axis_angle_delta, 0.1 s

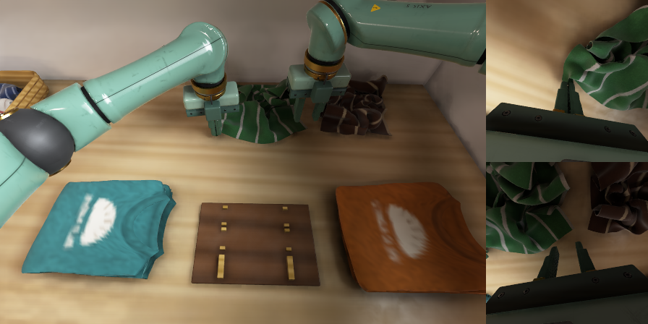R 606 -148 849, 3 -1 -100, 8 -100 1, 33. L 600 66 808, 4 0 -100, 14 -99 0, 2. Base. Head 0 54. Camera 196 0 1235, 58 0 -81, 0 -100 0

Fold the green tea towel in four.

right position: 0.1 0.8 -0.3; rotation: 0.23 0.90 -0.36 0.1
left position: -0.2 1.3 -0.1; rotation: 0.00 0.04 -1.00 1.0; gripper: 0.0
base: 0.0 0.0 0.0
